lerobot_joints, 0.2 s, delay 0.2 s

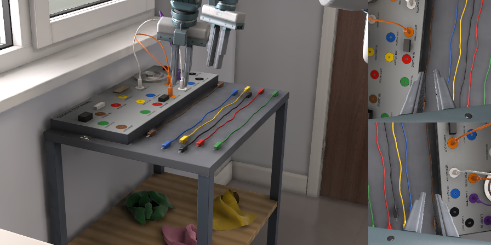R joints 104 35 -120 110 88 -57 -3, 593 -155 888, 12 11 -99, 97 -23 9, 19. L joints 102 29 -115 109 87 -58 3, 595 80 901, 13 -15 -98, -97 -23 -9, 19. Torso joints 698. Base. Camera -82 1503 1394, 39 -84 -36, -90 -43 1
{"right_j1.pos": 103.8, "right_j2.pos": 35.4, "right_j3.pos": -120.4, "right_j4.pos": 110.4, "right_j5.pos": 87.8, "right_j6.pos": -57.0, "right_j7.pos": -2.8, "right_grip.pos": 15, "left_j1.pos": 101.6, "left_j2.pos": 28.7, "left_j3.pos": -115.0, "left_j4.pos": 109.0, "left_j5.pos": 87.0, "left_j6.pos": -58.3, "left_j7.pos": 3.4, "left_grip.pos": 15, "t1.pos": 698.2, "forward.pos": 0.0, "left.pos": 0.0, "turn_left.pos": 0.0}

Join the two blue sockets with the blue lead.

{"right_j1.pos": 105.8, "right_j2.pos": 25.2, "right_j3.pos": -124.8, "right_j4.pos": 108.1, "right_j5.pos": 90.2, "right_j6.pos": -70.8, "right_j7.pos": -2.0, "right_grip.pos": 15, "left_j1.pos": 105.3, "left_j2.pos": 25.2, "left_j3.pos": -121.2, "left_j4.pos": 108.9, "left_j5.pos": 90.6, "left_j6.pos": -72.4, "left_j7.pos": -1.7, "left_grip.pos": 15, "t1.pos": 698.2, "forward.pos": -0.1, "left.pos": 0.2, "turn_left.pos": 0.0}
